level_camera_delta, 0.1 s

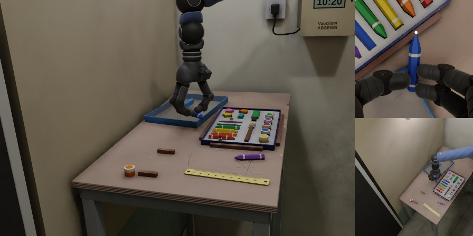R 32 383 1152, -2 100 -4, -84 -4 -54, 7, tips 0 -16 159, 15 13 160, -15 13 160. Base. Camera 437, -2 32 95, 100 5 0

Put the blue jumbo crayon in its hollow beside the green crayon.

R551501501497460502493t500505498i500496498m500496498 B500500500
